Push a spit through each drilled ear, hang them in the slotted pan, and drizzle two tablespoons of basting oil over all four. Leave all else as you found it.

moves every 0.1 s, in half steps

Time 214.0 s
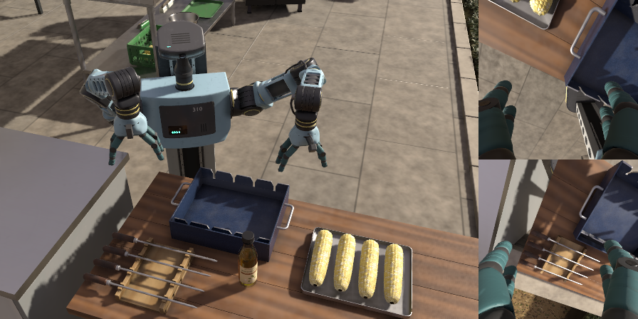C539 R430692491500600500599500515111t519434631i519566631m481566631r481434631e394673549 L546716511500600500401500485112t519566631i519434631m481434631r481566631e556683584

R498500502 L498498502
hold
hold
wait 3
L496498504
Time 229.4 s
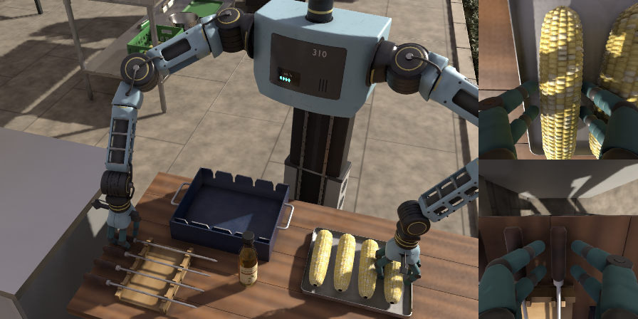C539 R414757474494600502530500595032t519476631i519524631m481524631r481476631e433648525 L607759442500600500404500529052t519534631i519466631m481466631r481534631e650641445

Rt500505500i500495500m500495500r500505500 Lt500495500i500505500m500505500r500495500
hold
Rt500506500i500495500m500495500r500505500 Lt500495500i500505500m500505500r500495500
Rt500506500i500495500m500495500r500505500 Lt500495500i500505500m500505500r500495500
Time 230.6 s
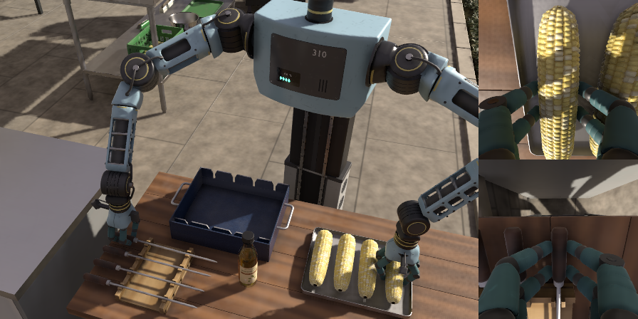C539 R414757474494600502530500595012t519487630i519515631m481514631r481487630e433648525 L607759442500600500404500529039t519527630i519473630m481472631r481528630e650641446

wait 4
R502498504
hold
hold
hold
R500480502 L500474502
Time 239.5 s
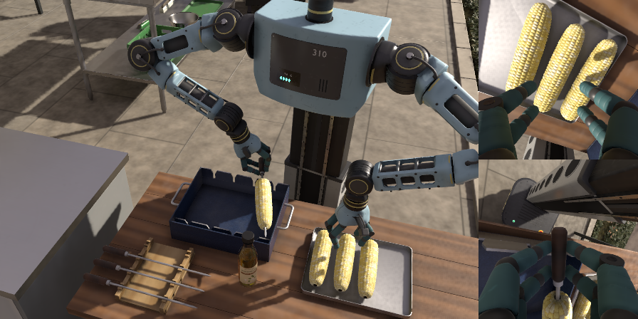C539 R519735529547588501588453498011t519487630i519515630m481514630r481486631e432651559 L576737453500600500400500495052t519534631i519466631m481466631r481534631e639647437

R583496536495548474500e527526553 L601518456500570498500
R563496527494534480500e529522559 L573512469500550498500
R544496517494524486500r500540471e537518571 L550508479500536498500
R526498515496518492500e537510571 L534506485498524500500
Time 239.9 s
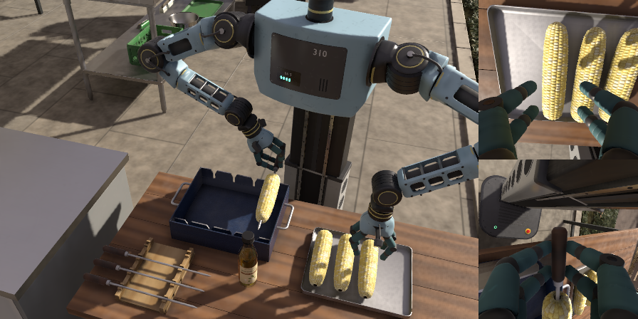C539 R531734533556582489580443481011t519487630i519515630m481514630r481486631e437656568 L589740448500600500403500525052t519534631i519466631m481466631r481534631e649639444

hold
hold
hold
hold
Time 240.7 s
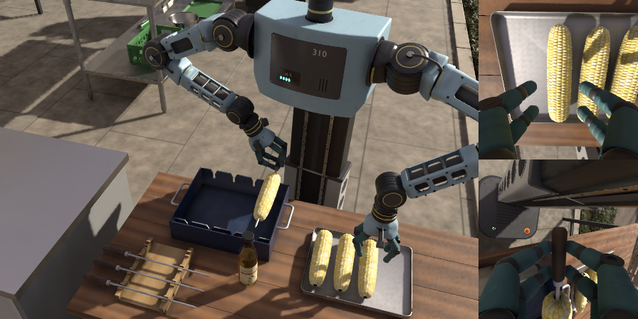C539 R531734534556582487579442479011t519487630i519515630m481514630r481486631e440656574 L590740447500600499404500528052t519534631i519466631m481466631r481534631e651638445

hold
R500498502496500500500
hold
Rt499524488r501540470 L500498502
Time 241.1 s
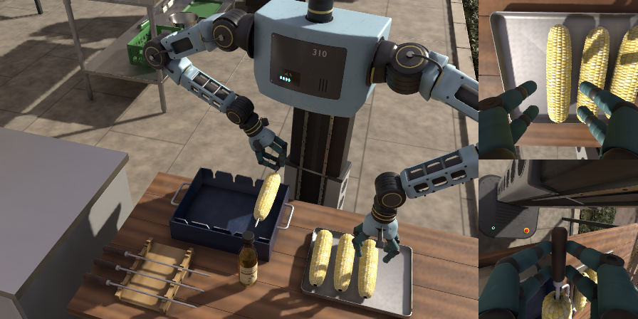C539 R532734534557581487579442479011t519487630i519515630m481514630r481486631e440656574 L590740447500600499404500528052t519534631i519466631m481466631r481534631e650639445

hold
R500506502
R500534500496502502500
R498562498
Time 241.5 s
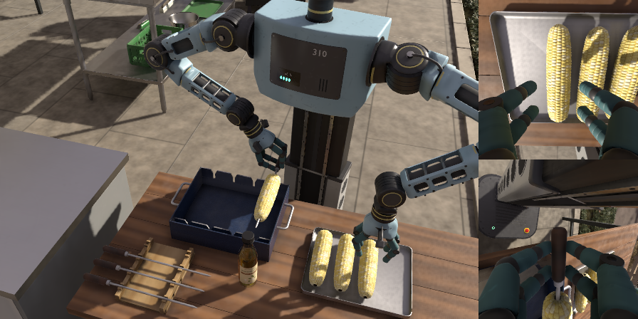C539 R532737534556581486579442479011t518487630i519515630m481514630r481486631e441657575 L590740447500600499404500528052t519534631i519466631m481466631r481534631e651639445

R498576498e530538509
R498572500e530536509
R500558502e526530509
R498546502e522524506
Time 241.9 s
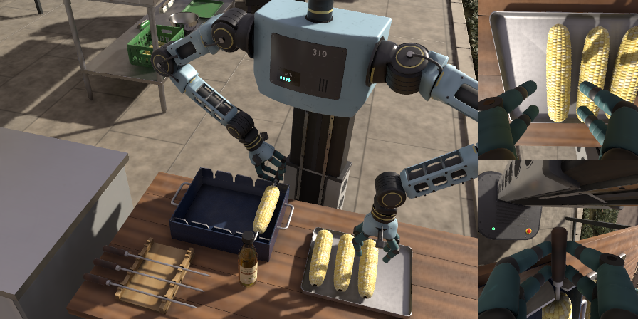C539 R532749534556581486579442479011t518487630i519515630m481514630r481486631e446663576 L590740447500600499404500528052t519534631i519466631m481466631r481534631e651639445

R500538500e518518506
R500532500e518516504
R500520500e512510504
Re506504504
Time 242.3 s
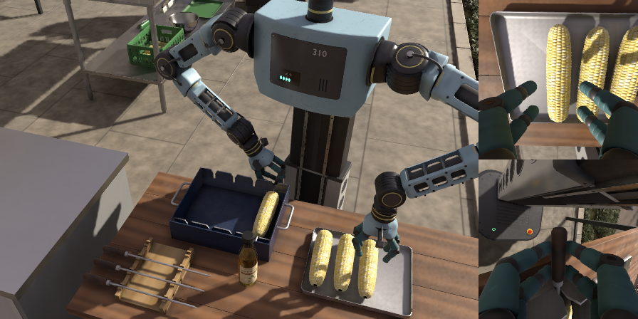C539 R532754533556581486579442478012t518487630i519515630m481514630r481486631e448666576 L590740447500600499404500528052t519534631i519466631m481466631r481534631e651639445

hold
hold
R500500502
Rt500523489i500461472m500462472r500539472
R500500502500500500500t500512496i500479490m500479490r500521490
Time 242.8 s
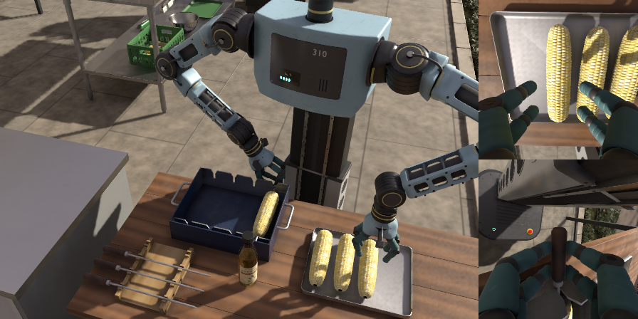C539 R532754533556582486579442479012t518487630i519515630m481514630r481486631e448666576 L590740447500600499404500528052t519534631i519466631m481466631r481534631e651639445

Rt500499500i500501500m500501500r500499500
Rt500498500i500502500m500502500r500498500
Rt500496500i500504500m500504500r500496500
Rt500496500i500503500m500503500r500497500
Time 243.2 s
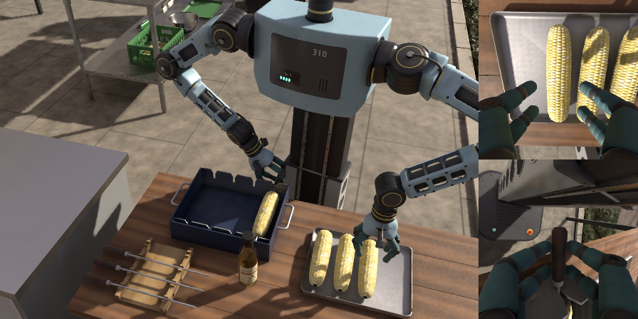C539 R532754533556582486579442478018t518484631i519518631m481517631r481483631e448666576 L590740447500600499404500528052t519534631i519466631m481466631r481534631e651639445

hold
Rt500498500m500502500r500498500
hold
R492490504t500496500i500503500m500504500r500496500
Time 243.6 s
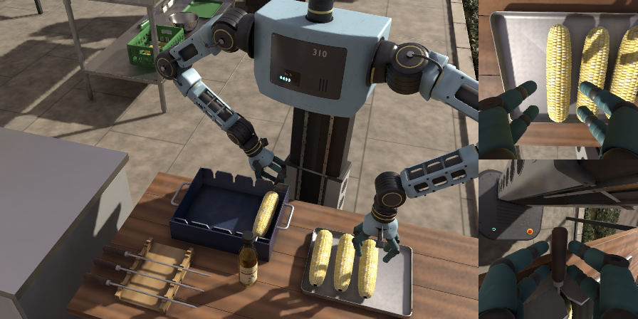C539 R531754533556582486579442479023t518481631i519520631m481520631r481480631e448666576 L590740447500600499404500528052t519534631i519466631m481466631r481534631e651639445

R482472506t500498500i500501500m500502500r500498500e488472516
R470440505t500496500i500503500m500504500r500496500
R464410503500496502500
R440408481500486506500
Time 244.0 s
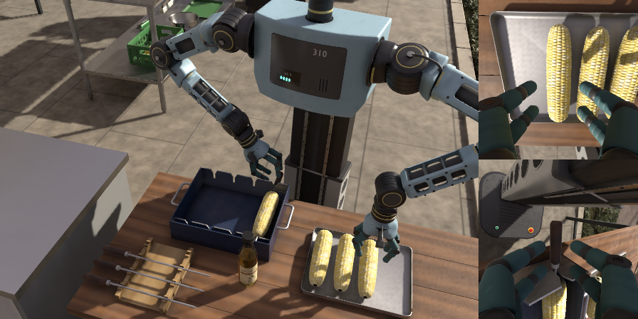C539 R526744534556582487579443479030t518476631i519523631m481523631r481477631e445659579 L590740447500600499404500528052t519534631i519466631m481466631r481534631e651639445

R409428452502470512500
R379458428502456518500i500501500
R364476415502448520500
R360484409502446520500
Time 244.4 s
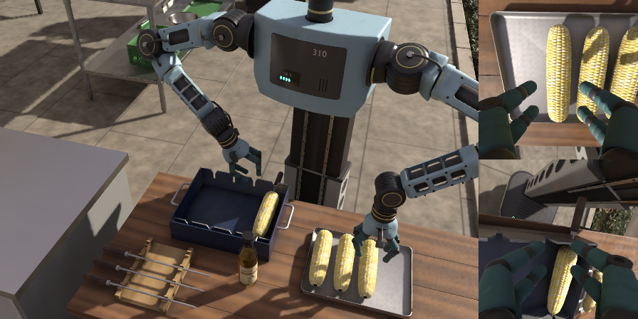C539 R506737523548588500587452499031t518476631i519524631m481524631r481476631e437650573 L590740447500600499404500528052t519534631i519466631m481466631r481534631e651639445

R358488409500446520500
R358490409498446522500
R358492409496444522500
R356494409496444522500
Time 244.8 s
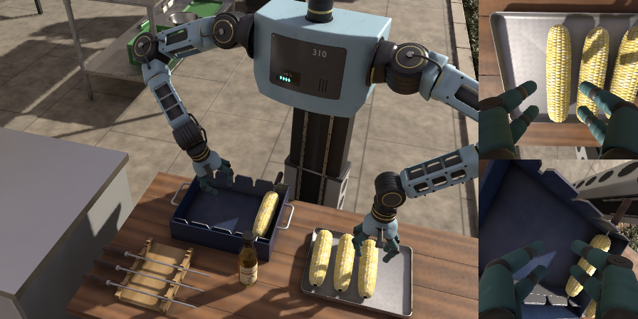C539 R482735508536593513588462528032t518476631i519524631m481524631r481476631e435652566 L590740447500600499404500528052t519534631i519466631m481466631r481534631e651639445

R356496409494444522500
R356498411492446522500
R356500411490446522500
R358502411488446522500
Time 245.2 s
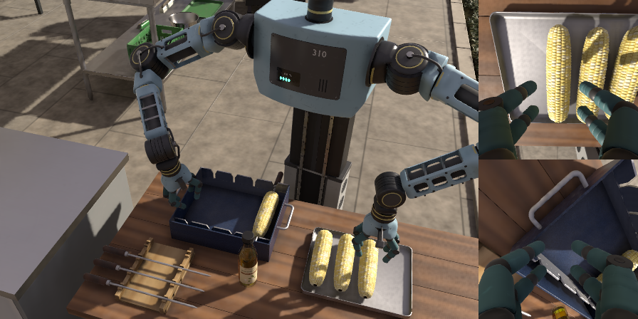C539 R457735492520596517578474557032t518476631i519524631m481524631r481476631e434656556 L590740447500600499404500528052t519534631i519466631m481466631r481534631e651639445

R356504413486446522500
R356506413486446520500
R356510413484444520500
R356512413482444518500
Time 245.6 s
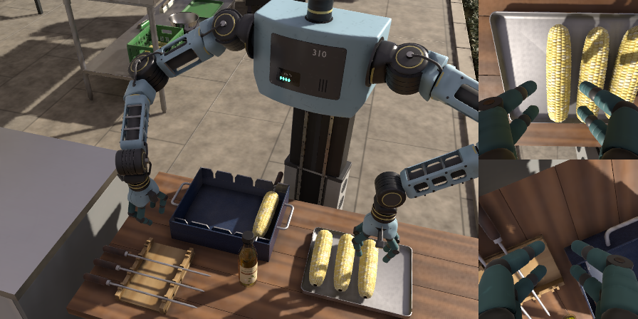C539 R432737477506599513558486580032t518476631i519524631m481524631r481476631e434658545 L590740447500600499404500528052t519534631i519466631m481466631r481534631e651639445

R356512415482444518500
R370510421482450516500
R389508434484458516500
R425506456488472512500
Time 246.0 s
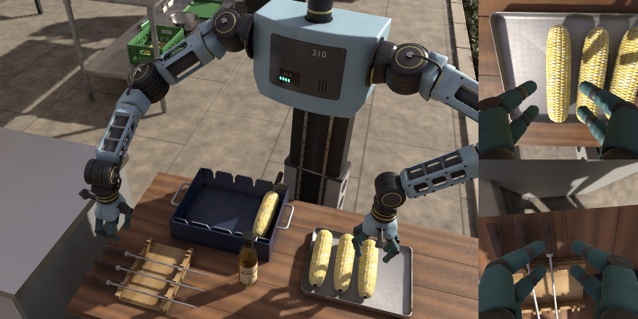C539 R411739464496600504534498594032t518476631i519524631m481524631r481476631e436659532 L590740447500600499404500528052t519534631i519466631m481466631r481534631e651639445

R458502477
hold
hold
hold
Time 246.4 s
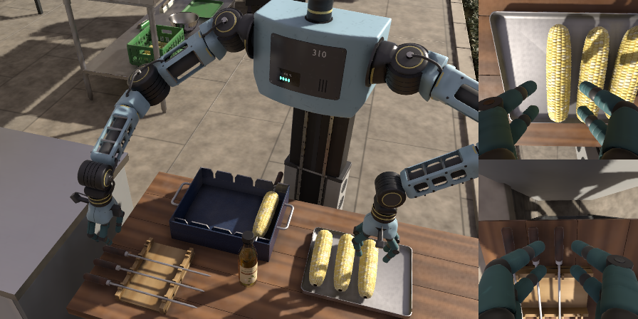C539 R407739462494600502530500595032t518476631i519524631m481524631r481476631e437659529 L590740447500600499404500528052t519534631i519466631m481466631r481534631e651639445

hold
hold
R500500502500498500500
R500500500
hold
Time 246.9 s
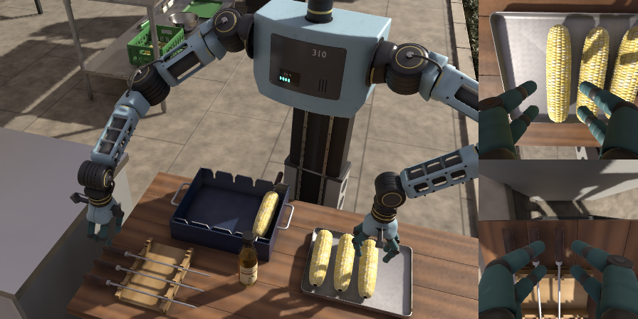C539 R407739462494600502530500596032t518476631i519524631m481524631r481476631e437659529 L590740447500600499404500528052t519534631i519466631m481466631r481534631e651639445

hold
hold
R506502502 L502506502
R512506500 L502514500
R516508500500502500500 L502518500
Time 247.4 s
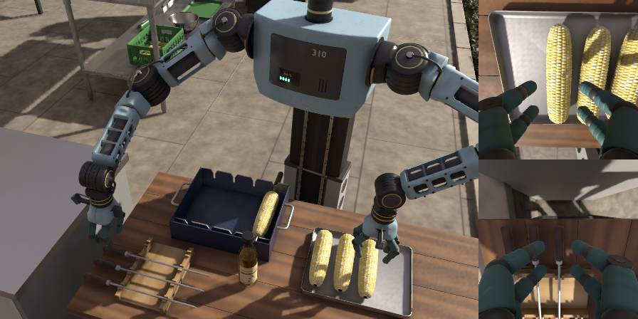C539 R408740462494600502529500596032t518476631i519524631m481524631r481476631e437660529 L590741447500600499404500528052t519534631i519466631m481466631r481534631e650639445

R518512498 L502520500
R512526500 L502530500
R508542500 L502542500
R502556502 L500554502e468526477
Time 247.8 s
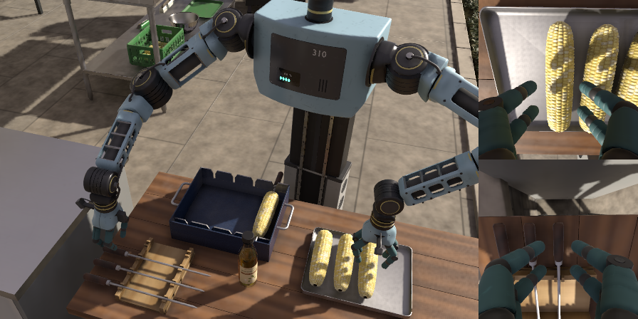C539 R410745462494600502530500595032t518476631i519524631m481524631r481476631e439661528 L590747447500600499404500528052t519534631i519466631m481466631r481534631e648641443

R502562502 L500560502
R502556502 L502556500500500500500
R502546502 L506548500
R502530502 L506534500
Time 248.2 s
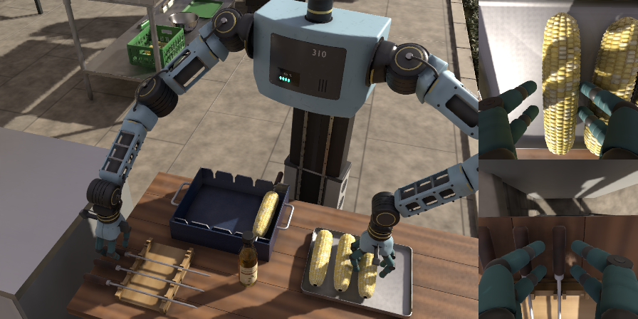C539 R410755462494600502530500595032t518476631i519524631m481524631r481476631e443665523 L590756446500600500404500528052t519534631i519466631m481466631r481534631e643646440

R502520504 L504524502
R502510502
R500504502
hold
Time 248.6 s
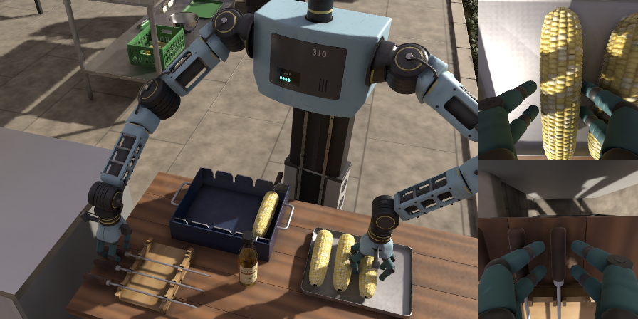C539 R410757462494600502530500595032t518476631i519524631m481524631r481476631e444666521 L591759446500600499404500528052t519534631i519466631m481466631r481534631e642648440

Rt500504500i500495500m500495500r500505500 L500500502t500495500i500505500m500505500r500495500
L500500502
Rt500504500r500505500 Lt500495500i500505500m500505500r500495500
Rt500504500i500495500m500495500r500505500 Lt500502500i500505500m500505500r500495500
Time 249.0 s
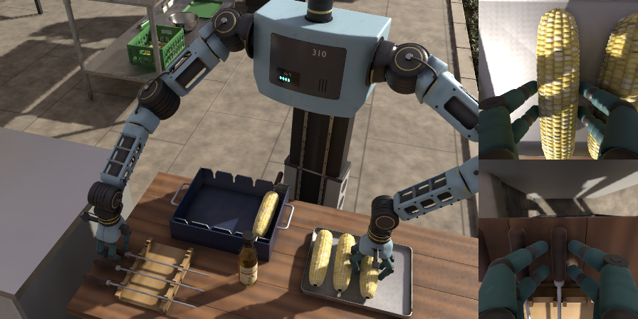C539 R410757462494600502530500595023t518480631i519520631m481519631r481481631e444666521 L590759446500600499404500528044t519530631i519469631m481470631r481531631e642648440

Rt500504500i500495500m500495500r500505500 Lt500500501i500501500m500501500r500499500
Rt500504500i500495500m500495500r500505500 Lt500496500i500506499m500506499r500494499
Rt500504500i500495500m500495500r500505500 Lt500491499i500511498m500511498r500489498
Rt501500500i500499500m500499500r500502500 Lt500490497i500515496m500515496r500485496
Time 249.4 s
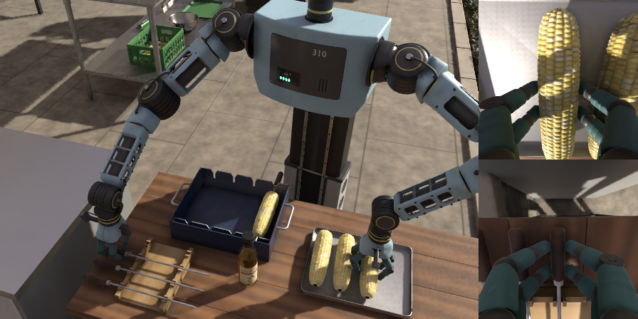C539 R410757462494600502530500595016t518484631i519516631m481516632r481484632e444666521 L591759446500600499404500528041t519529631i519472631m481471631r481529631e642648440

Rt500510496i500483493m500483493r500518492 Lt500491498r500486497
Rt500521489i500468481m500467481r500533480 Lt500492498
Rt500528484i500460471m500459470r500541470 Li500513497
Rt500526485m500460471
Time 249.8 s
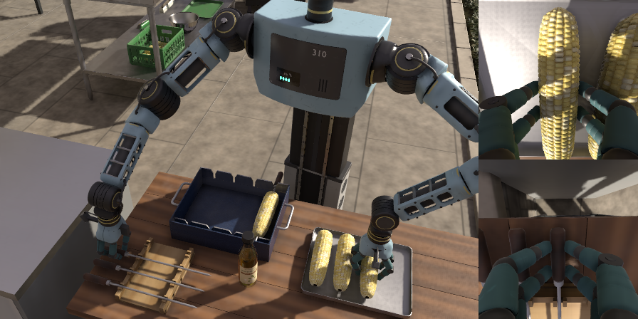C539 R410757462494600502530500595011t519486629i519514630m481514631r481486631e444666521 L590759446500600499404500528039t519528631i519473631m481473631r481528631e642648440

hold
hold
Rt500525486
hold
R502496504
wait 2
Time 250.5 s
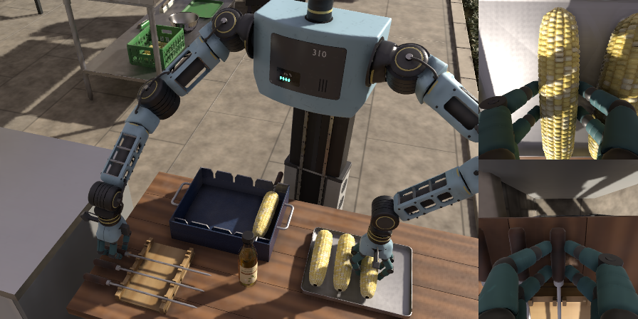C539 R410757462493600502530500595011t519486629i519514630m481514631r481486631e444666521 L590759446500600499404500528039t519528631i519473631m481473631r481528631e642648440

hold
hold
R500478502 L500474502
R502454502 L500448502
R502424504 L498412502
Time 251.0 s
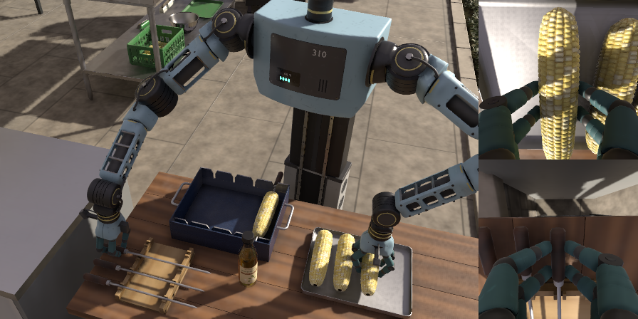C539 R410752461493600502530500595011t519486629i519514630m481514631r481486631e443665523 L590754446500600500404500528039t519528631i519473631m481473631r481528631e644646440

R506404512 L494390508500496500500
R513402534500502500500 L468390517500480500500
R525412561500506500500 L437408531500462500500
R538442589500510498500 L407444542500446500500e445526455
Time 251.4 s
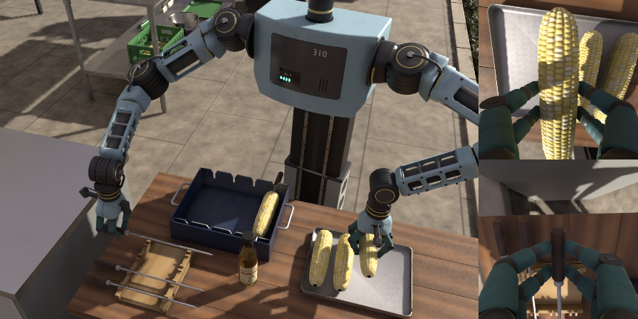C539 R413737468492600501532501595011t519486629i519514630m481514631r481486631e435658535 L584737449500600499401500515039t519528631i519473631m481473631r481528631e649640443

R548470607500512498500 L391474550500438500500
R554490619502512496500 L383492552500432500500
R558498623502512498500 L381498552500430500500
R558498625502514498500 L381498554500430502500
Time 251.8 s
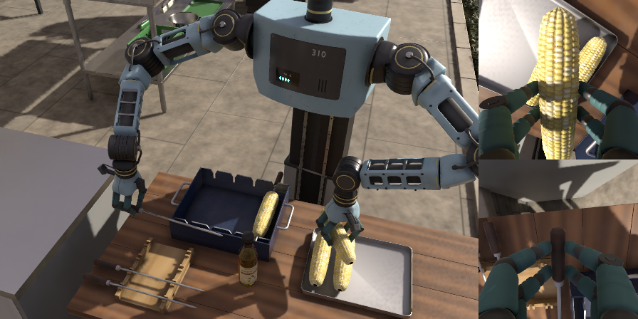C539 R421735487492600502539501592011t519486629i519514630m481514631r481486631e432651554 L564735457501600499403501476039t519528631i519473631m481473631r481528631e633650434

R560498625500514498500 L383500554500430502500
R560498625500514496500 L385500556500430502500e380570494
R560498625500514496500 L385500554500430502500e380566506
R558500625502514498500t500524487m500460471 L383498554500430502500e384562518
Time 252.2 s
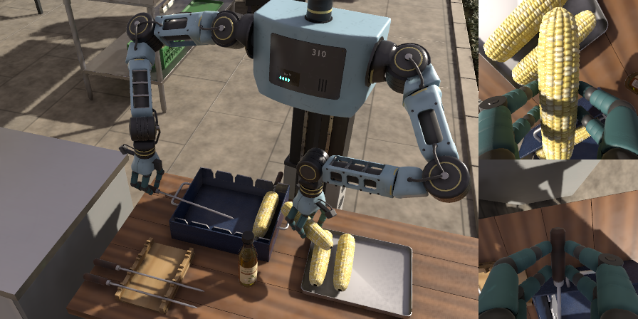C539 R431734508493600502546502589011t519486629i519514630m481514631r481486631e432639569 L544736466501600499421500439039t519528631i519473631m481473631r481528631e612662432

R556498619502512498500 L387498552500432502500e389558528
R550498605502510498500 L401498546500442502500
R542498585502510498500 L423500536500454502500
R529498553 L456498523500472504500
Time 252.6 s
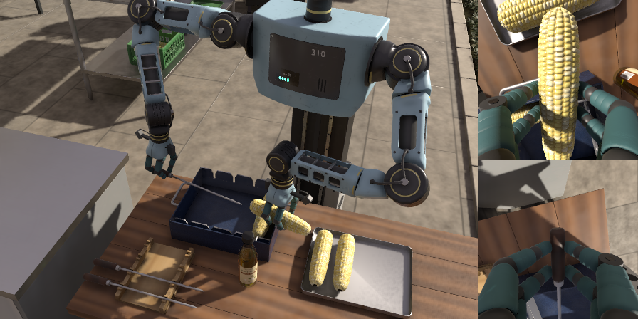C539 R438734525493600503551501586011t519486629i519514630m481514631r481486631e434626576 L527736474501600500445500417039t519528631i519473631m481473631r481528631e594671437

R516498524500504498500 L482498510500486504500
R508498508 L498498502
hold
L504498500500500500500
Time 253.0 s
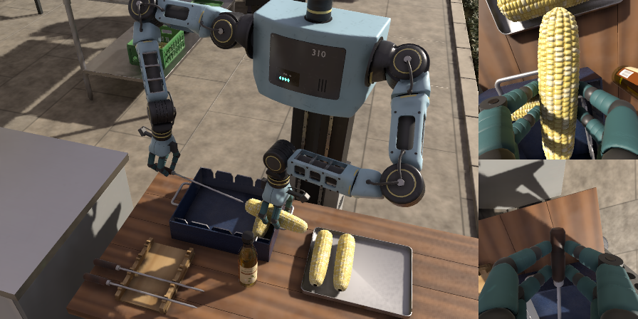C539 R440734526494600503552501585011t519486629i519514630m481514631r481486631e434624577 L526736474500600500448500415039t519528631i519473631m481473631r481528631e592672438

hold
hold
hold
hold
R504500498 L504500498
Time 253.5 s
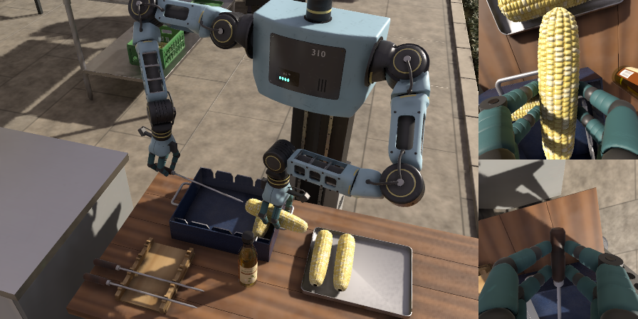C539 R439734526494600503552500585011t519486629i519514630m481514631r481486631e434624577 L526736474500600500448500415039t519528631i519473631m481473631r481528631e592672438

L506500498
hold
hold
hold
R508498498
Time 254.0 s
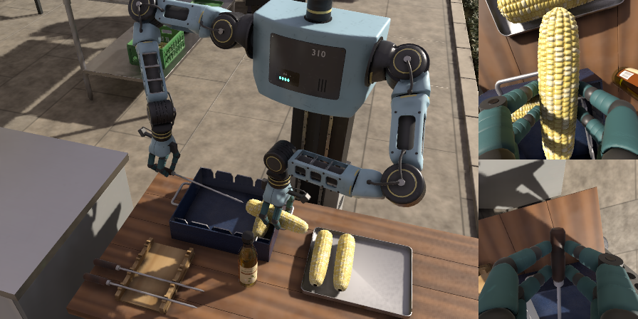C539 R440734526494600503552500585011t519486629i519514630m481514631r481486631e434624577 L526736474500600500448500415039t519528631i519473631m481473631r481528631e593672438

R514498496 L502500500
R518498494
R518498494
R518498492
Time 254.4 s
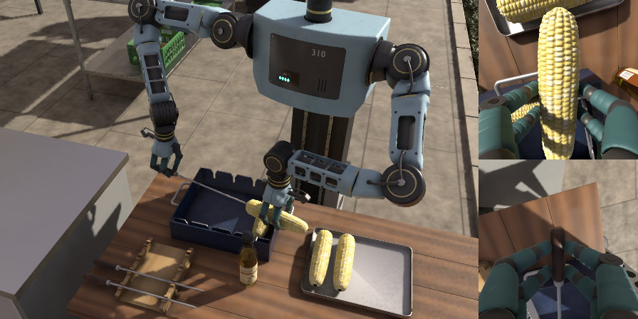C539 R442734525494600503552500585011t519486629i519514630m481514631r481486631e434625576 L526736474500600500448500415039t519528631i519473631m481473631r481528631e593672438

R518498490 L502498502500500502500
R520498490t499524488i501461471m501460470r501540471 L496498506
R522498488 L488498512
R528498487 L476498518
